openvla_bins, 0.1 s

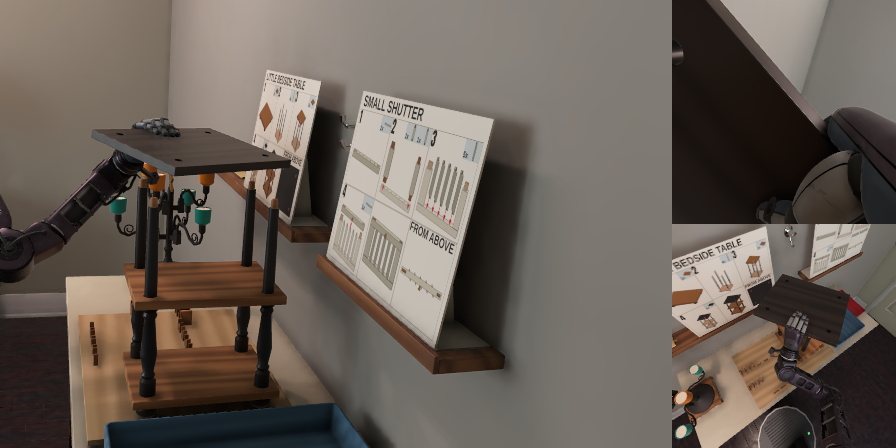R -323 -168 1472, 77 16 -62, 15 -99 -7, 10, tips 12 25 104, 18 49 105, 4 47 105, -10 46 102, -21 46 92. Base. Camera 707, 9 -97 -23

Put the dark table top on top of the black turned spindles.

135 133 126 126 142 130 0 128 128 128 129 129 129 128 128 128 128 128 128 128 129 128 128 128 128
